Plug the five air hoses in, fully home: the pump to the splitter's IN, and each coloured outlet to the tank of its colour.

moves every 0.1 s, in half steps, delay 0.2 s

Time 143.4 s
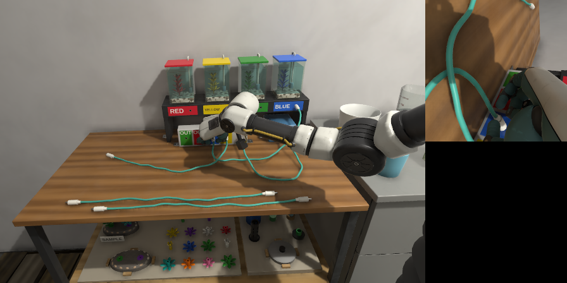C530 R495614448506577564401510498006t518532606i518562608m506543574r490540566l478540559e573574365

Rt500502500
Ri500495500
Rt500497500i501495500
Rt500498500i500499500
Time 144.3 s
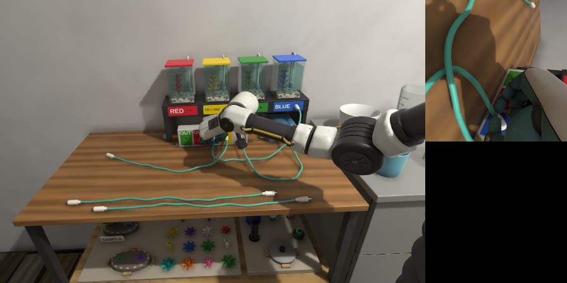C530 R494614448506577563401510498000t518536605i519555608m506543573r490540565l478540559e573574365

R502496499m500500497l500500498
Rt501510495m500500497r500500497l500500498
R501496504t501509496i499491495m500500497l500500498
R500496507t501510495i499490494m500500497r500501497l500501498
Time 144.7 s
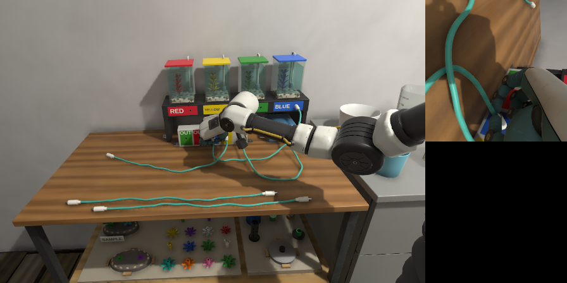C530 R495614448507577563401510498000t518537605i522554608m506543569r490540561l479540556e573574365

R501496509m500500497l500501498
R500494510r500501498l500501498
R500490514m500501498l500501498
R503488515r499501499
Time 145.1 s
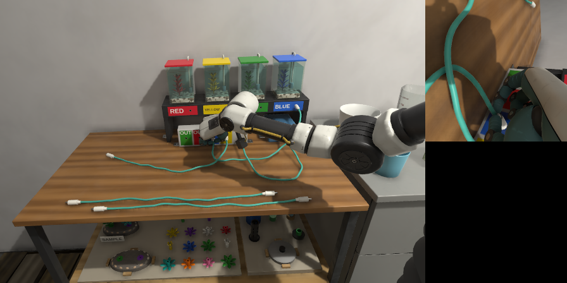C530 R494614448507577563401510498000t518537605i519554608m506543565r490541558l478541553e572573366

R504488517m500501499r499501499
R505486518
R505486518
R505484518
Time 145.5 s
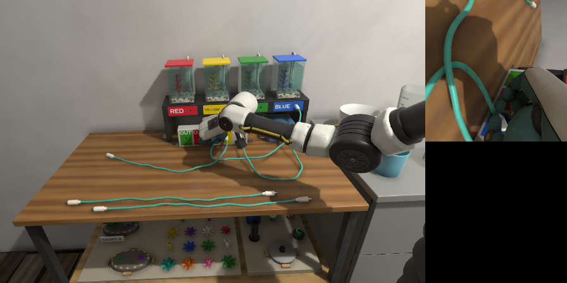C530 R494614449506578563401510498000t519537605i519554607m506545563r490542556l478542551e571572366

R505484521
hold
hold
R504488512r500501500
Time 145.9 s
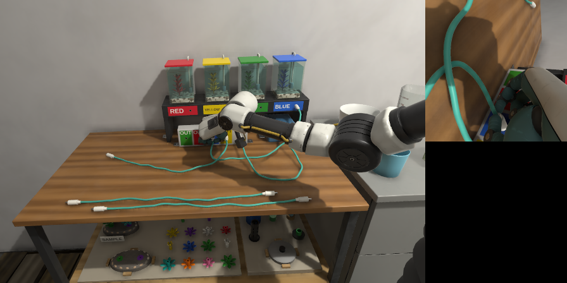C530 R494614449506578563401510497000t519537604i519554607m506545563r490542556l478542551e571572366

R503492505t500506498i501495497m500500502r500500501l501499501
R502494496t499499501i499503500m500499507r500499504l501499503
R500494490t499494502i499509501m500499507r500498508l501498504
R503494483t499493502i498509501m500500506l501498507
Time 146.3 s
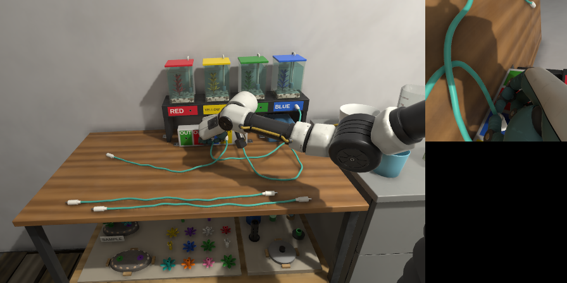C530 R494614449506577563401510498000t519537604i519554607m506545563r490542557l478542551e572572366

R502494479t499494502i499508501m500500502
R503494483t499498501i499503500m500500502r500500502l500499504
Rm500500502r500500502
R502496496i500499500m500500502
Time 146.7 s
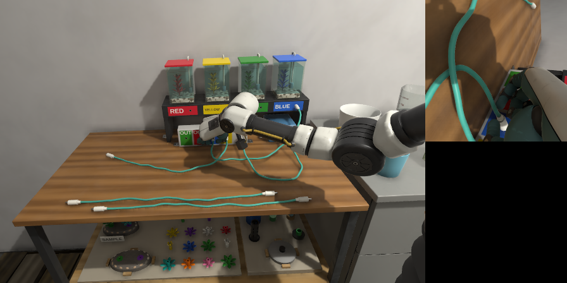C530 R495614447506577564401510498009t518530607i518564608m506544571r490540565l479539559e574575364

Rm500500502
Rm500500502
R501496494t500497500i499503500
R502496489
R505490479500502500500
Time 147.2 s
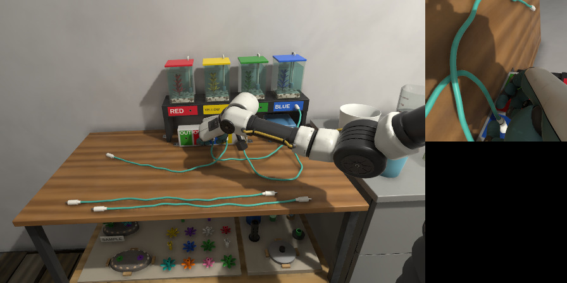C530 R494614446506577564401510498009t517530607i518564608m506543573r490540566l479539560e574575364

R510478469503506501500i500501500
R517470457503516501500
R522474448503526501500
R526478443501536502500
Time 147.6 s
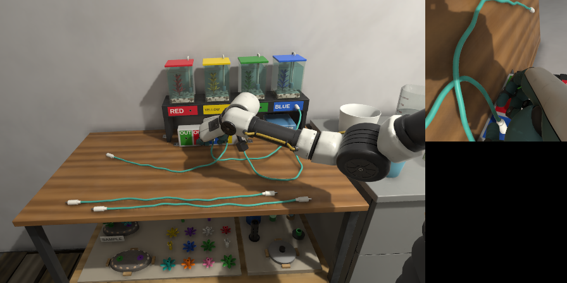C530 R495612443507577564400510500013t517527607i517567608m506544574r490540566l479539560e576577363

R529482444503540501500
R530486448503540501500
R530490448503538501500
R531490447503538501500
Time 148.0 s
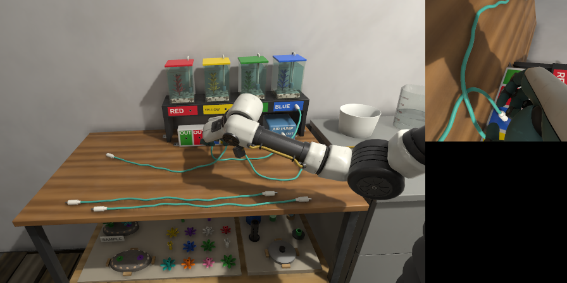C530 R502608431523576561404509525013t517527607i517567608m506544574r490540566l479539560e578584353

R532492448503540501500
R532492448504540499500
R532494448504540499500
R532496448503538501500
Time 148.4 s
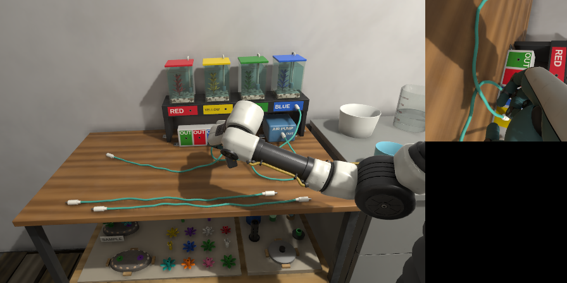C530 R509607421538575554414507550013t517527607i517567608m506544574r490540566l479539560e577587344

R532498448503540501500
R532498451503540501500
R532498451503540501500
R532500451503538501500
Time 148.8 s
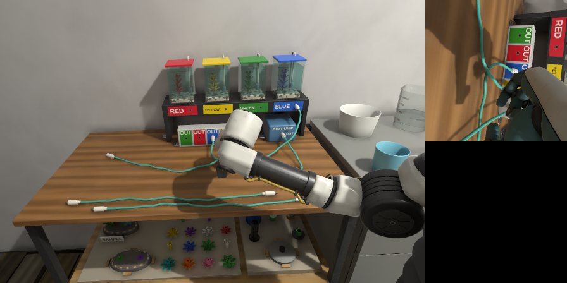C530 R515607412549574545428506569013t517527607i517567608m506544574r490540566l479539560e575589337

R532502451503538501500
R532502451503540501500
R533502453503540501500
R532504451503540501500
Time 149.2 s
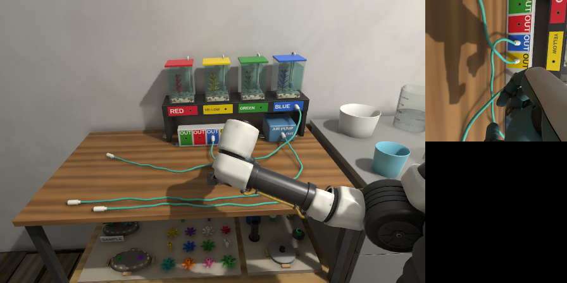C530 R522607401560574530451503587013t517527607i517567608m506544574r490540566l479539560e573589330

R531508454503540501500
R530512455503538501500
R531514457503538501500
R527518462503532501500
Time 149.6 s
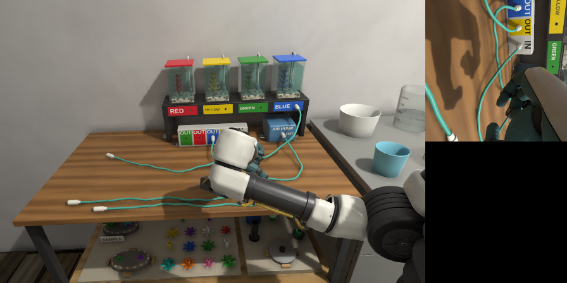C530 R529609391565574515477501597013t517527607i517567608m506544574r490540566l479539560e572589326

R520522469500524500500
R512520479500514500500
R506510491
hold
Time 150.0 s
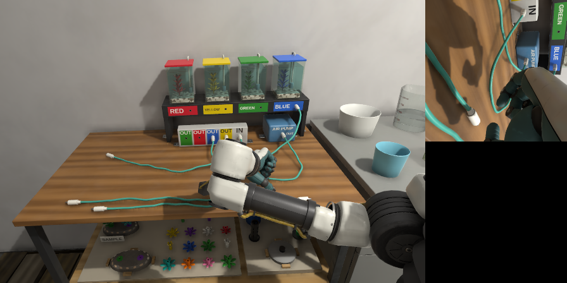C530 R533614384567574502497500600013t517527607i517567608m506544574r490540566l479539560e572590324

hold
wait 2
R496510498
R493524497500498500500
R495528496
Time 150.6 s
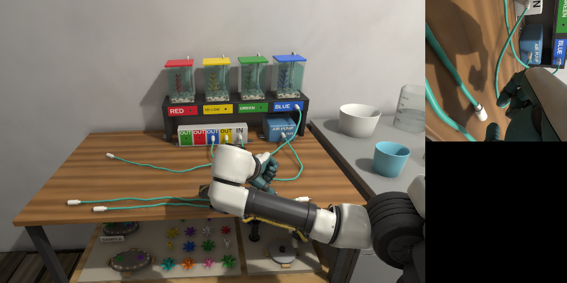C530 R534615384567574501498500600013t517527607i517567608m506544574r490540566l479539560e572590324

R499522496
R501514497
R502510499
R502506499t501499500
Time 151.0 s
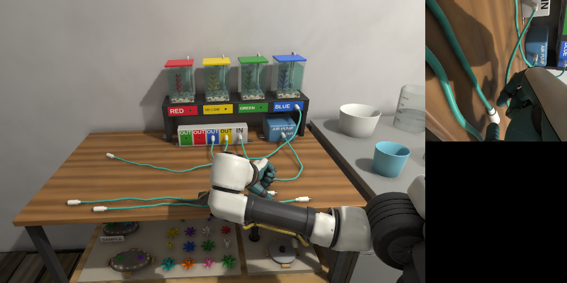C530 R533620383567574502497500600013t517527607i517567608m506544574r490540566l479539560e572590323

hold
Rt502505500i501495500
Rt501505500
hold
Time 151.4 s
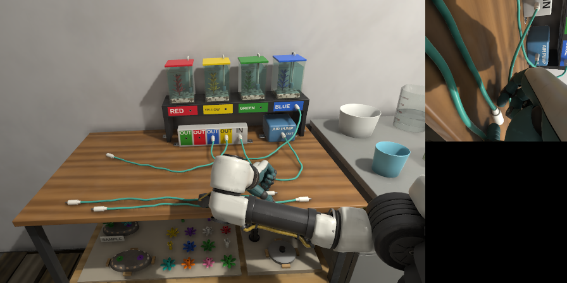C530 R533621383567575502497500600013t516527606i517567608m506544574r490540566l479539560e572590323

Ri501495500
Ri501495500
Rt502500500
Rt501497500i500495500
hold
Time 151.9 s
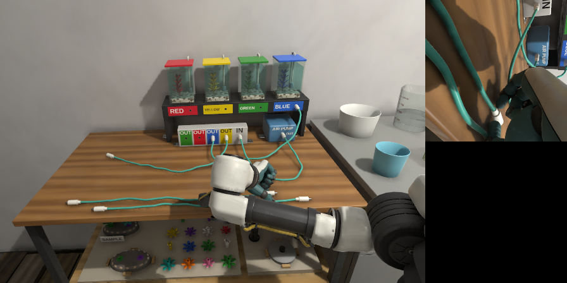C530 R533621384566575502497499600008t516531607i518563608m506544574r490540566l479539560e572590324

Ri500495500
Rt501501500i500499500
Rt502504499i501497499m500500499r500500499l500500498
Rt502506498i501495498m500500497r500500497l501500497
Rt502507498i501494498
Rt502506498m500500497r500500497l501501497
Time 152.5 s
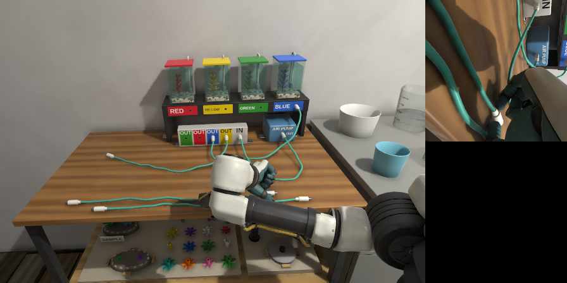C530 R533621384567575502497499600005t516531606i518559607m506544573r490540565l479539558e572590324

Ri501496499m500500497r500500497
Rm500500497l501500498
R501502497t502505498i501495499m500500497r500500497l500500498
R501500497m500500497l500500498
R501498497t502505498m500500497r500501497l500500498
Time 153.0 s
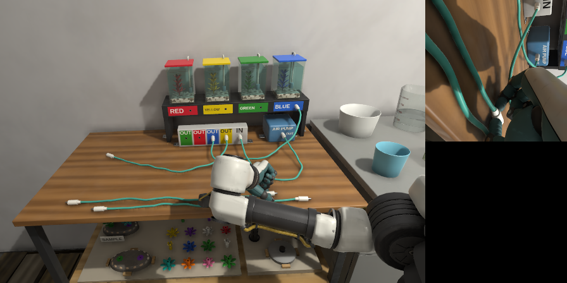C530 R533621383567575502497500600002t516534606i519558606m506544569r490540561l479540555e572590323

R501496497i501494498m500500497r500501497l500501498
R501494497
Rm500501498r500501498
R501492497t501505498m500501498l500501499
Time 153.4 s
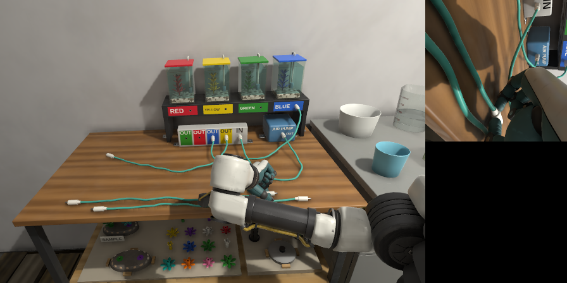C530 R533620383567574502497500600002t517534606i519558607m507544565r490541558l479540552e572590323

R502490499t501503499i500496499m500501499r499502499
R502486499i500497499m500500501r499501501l500501500
R502480499m500500502l501500501
R501474497m500499503r500500502l501499502
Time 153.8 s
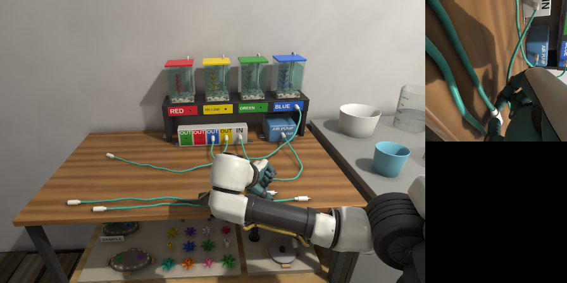C530 R533619383567574502497500600003t518534607i519557608m506545563r490542557l478541551e572590323

R501472497
R501478497
hold
R502494499
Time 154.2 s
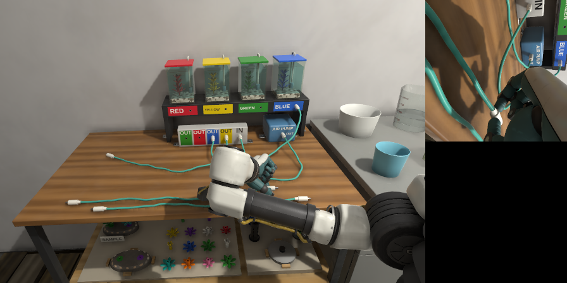C530 R533615383567574502497500600002t518534607i519557608m506544566r490542559l479541553e572589323

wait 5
R501498497
hold
hold
hold
R501484512496492501500t500505498i500495498m500500501r500500501l500500501
R498470528490484500500t501508496i501492496m500501500r500500499l500501500
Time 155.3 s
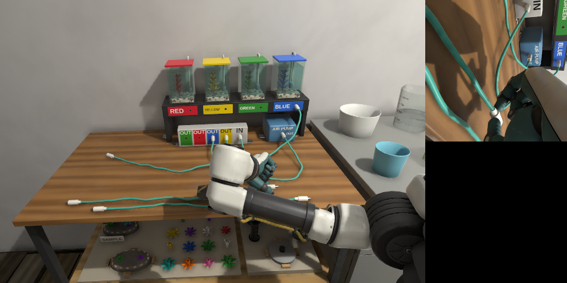C530 R533615384567574502497500600002t518534607i519557608m506544566r490542559l479541553e572589324

R496466544486474497500t501509495m500501498l500501499
R495472549483468497500t501510495i502491495r500501498l500501498
R496478554482464498500m500500497r500501498
R494480558482464498500m500500498
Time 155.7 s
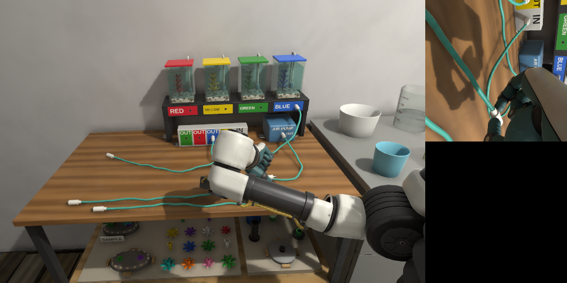C530 R532610390567574505485507599002t518534607i518557608m507545565r490542558l478541553e572589327

R493482556483462497500t501511495i501490495l500500499
R493484556486462497500t502513493i502488493r500500499
R493486553486462497500t502515492i503487492
R493486553486462497500t502517491i503485491
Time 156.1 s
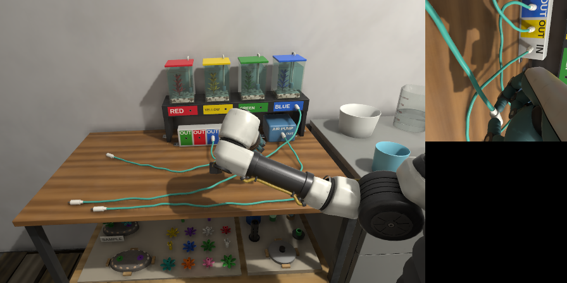C530 R530607402567573513461520590002t517534607i518557608m507545563r490543557l478542551e574588337

R491486555486462497500t502519489i504484489
R491486555489462498500t502520488i504482488
R491486555489462498500
R492488552489462498500
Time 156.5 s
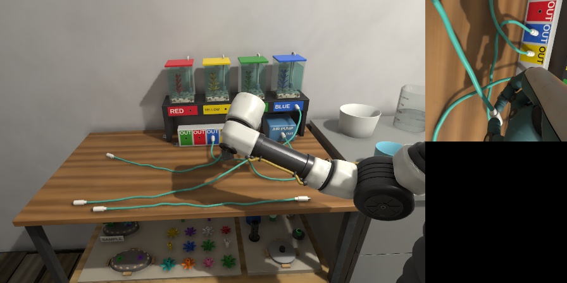C530 R529605414564574523439529574002t518534607i518557608m507545563r490543556l478542551e576586346

R492488552490460500500t502520487
R491490550491460501500
R491490547491462501500
R492490542494468502500
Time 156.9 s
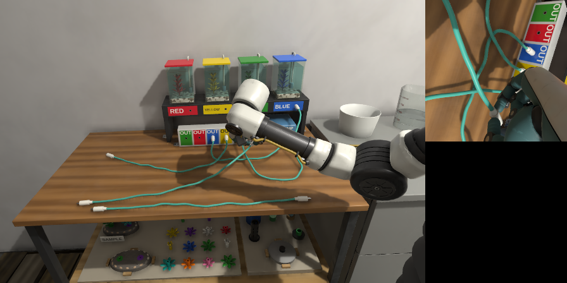C530 R526604427556575535421535550002t518534607i519557608m507545563r490543556l478542551e581582358

R495492525497480502500
R498494508498492501500t502518489i504483489
Rt501514492i502487492m500501499r500501499l500501499
Rt501510495i502491495
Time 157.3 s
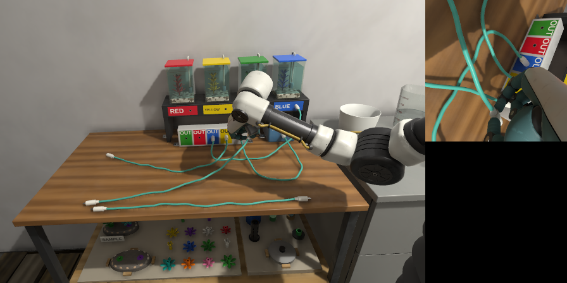C530 R524603433550577541414536536002t518534607i519557608m507545563r490543556l478542551e583579364

hold
hold
Rl501499500
hold
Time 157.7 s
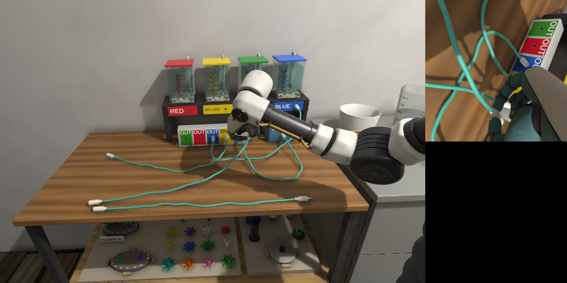C530 R524603433550577541414537536002t517534607i519557608m507546562r490544555l477543550e583579364

B500500502
B500500513
B499500530
B498500547
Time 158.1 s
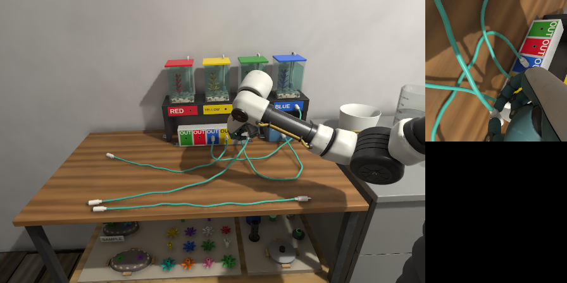C530 R523603432549577541414537535002t517534607i519557608m507546562r490544555l478542550e582579364

B497500555
B498500553
B499500542
B499500524
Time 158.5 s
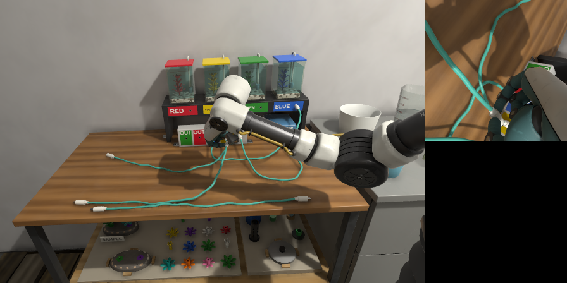C530 R503603421543577547410537523002t517534607i519557608m507546562r490544555l478542550e573579361

hold
hold
hold
hold
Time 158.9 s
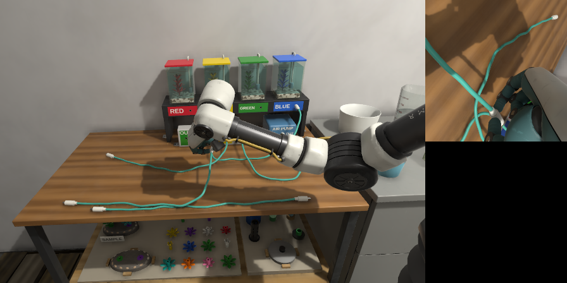C530 R495603415540577550409537518002t517534607i519557608m507546562r490544555l478542550e566579359

hold
R491502516501494502500
R481508535502488503500
R471514556502482506500
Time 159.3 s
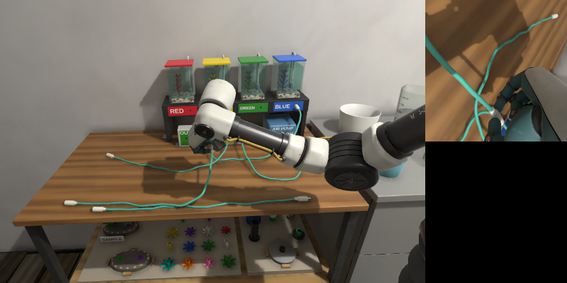C530 R494603416540577550408536517002t517534607i519557608m507546562r490544555l478542550e566579359

R466520567503478508500t503511494i502489494l500500501
R465522575504478509500t503513492i502487492m500499501
R468524578505478511500t503515491i502486490
R477522572505482511500t503517490i501484489
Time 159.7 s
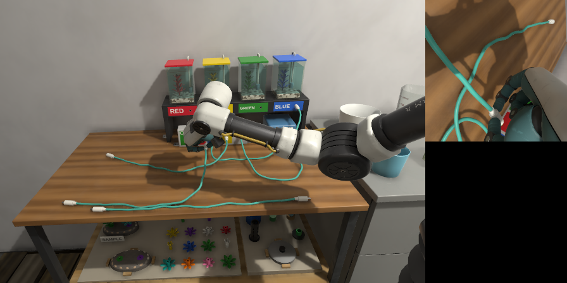C530 R488607427531577555406533506002t518534607i521557608m507546562r490544555l478542551e564576363

R485518563504486509500t503519488i503483488
R490512553503490508500t502521487
R497508541
R501502523
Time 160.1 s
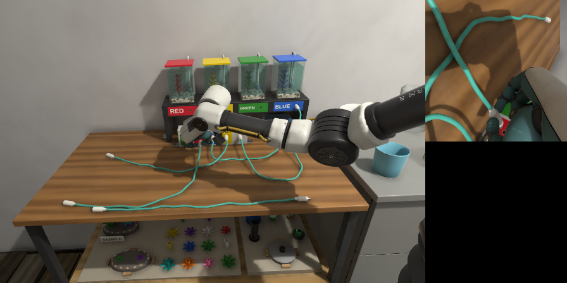C530 R483612443519578560404527496002t519534607i519556608m507545563r490544555l478542551e559568368

Rt501519488i503484490
Rt500514492i502488493m500501499l500500499
Rt500510494i502492495
R501496497
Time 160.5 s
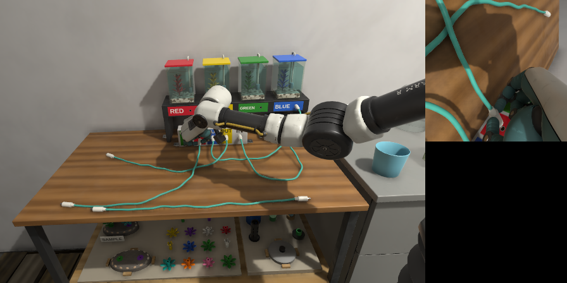C530 R482613446518578561404526495002t519534607i519556608m507545563r490544555l478542551e557566369

Ri497492495l501500500
Rt502509496
hold
hold
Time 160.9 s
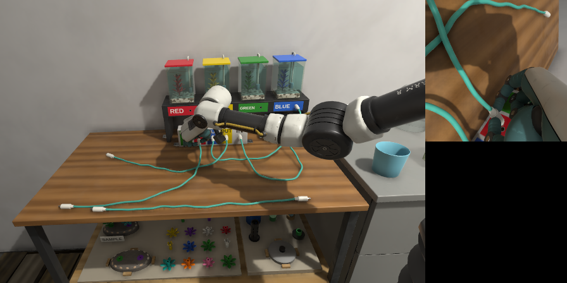C530 R482613446518577561404526495002t517534606i520557608m507546562r490544555l478542550e557566369

hold
hold
hold
hold
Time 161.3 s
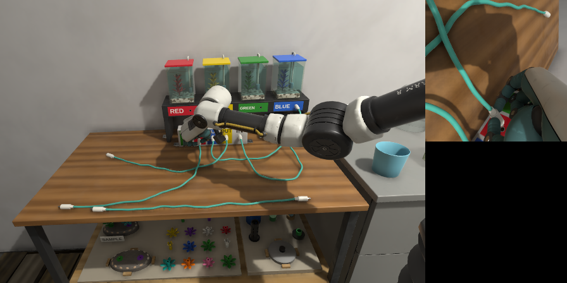C530 R482613446518577561404526495002t518534607i519557608m507546562r490544555l478542550e557566369

R503500498
R504502499
hold
hold
hold
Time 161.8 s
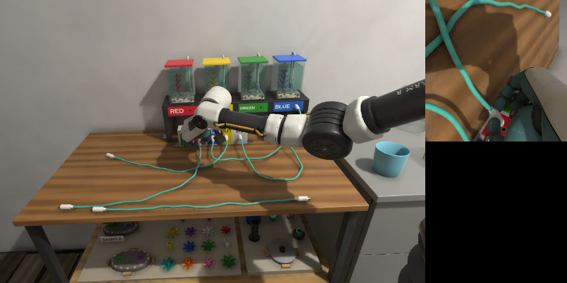C530 R483614447518577561404526495002t518534607i519557608m507546562r490544555l478542550e557566369

hold
hold
R502494496
hold
